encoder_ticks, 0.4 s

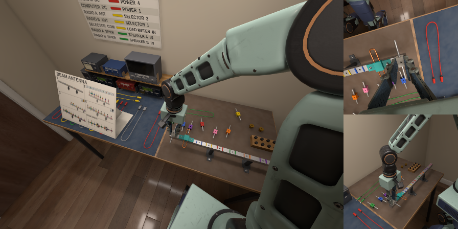R joints -32 23 29 118 -16 43 55, 261 348 127, 0 0 -100, -26 97 0, 19. Torso joints 346. Head 33 52. Camera -17 177 675, 52 34 -78, 55 -84 0
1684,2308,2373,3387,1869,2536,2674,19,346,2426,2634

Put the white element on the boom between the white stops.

1682,2325,2371,3393,1852,2517,2688,11,345,2424,2634
